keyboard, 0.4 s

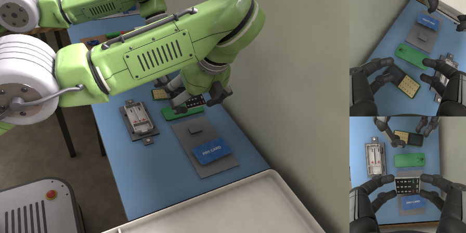R 65 414 467, -11 94 34, 93 -2 37, 47, tips 18 -32 134, 18 31 134, -18 31 134, -18 -31 134. L 35 456 582, 37 79 -49, -66 -15 -74, 53, tips 18 35 134, 18 -34 134, -18 -34 134, -18 34 134. Base. Camera 513, 4 71 71, 100 -5 0

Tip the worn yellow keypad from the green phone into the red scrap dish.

R> a15 r37 w2 i24 e1 j8 x3 L> f5 w10 i6 q16 j12
